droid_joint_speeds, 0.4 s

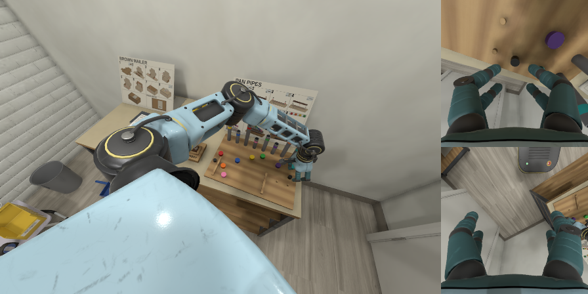R joints -12 123 35 120 127 -90 -46, 365 -264 406, 0 0 -100, 0 100 0, 112, tips 19 -66 131, 19 66 131, -19 66 131, -19 -66 131. L joints 82 21 -112 69 -91 55 104, 559 93 61, 12 -10 -99, 60 80 -1, 42, tips 19 29 131, 19 -29 131, -19 -30 131, -19 29 131. Torso joints 731. Base. Head 52 53. Camera 100 57 664, 37 48 -80, 79 -61 0

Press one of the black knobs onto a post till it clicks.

[0.00, 0.00, 0.00, 0.00, 0.00, 0.00, 0.00, 0.00, 0.000, 0.000, 0.000, 0.000, 0.000, 0.000, 0.000, 0.000, 0.000, 0.000, 0.000, 0.000, 0.00, -0.02, 0.00, -0.02, 0.01, 0.00, -0.01, 0.62, 0.000, 0.000, 0.000, 0.000, 0.000, 0.000, 0.000, 0.000, 0.000, 0.000, 0.000, 0.000, 0.000, 0.000, 0.000, 0.000, 0.00, 0.00]
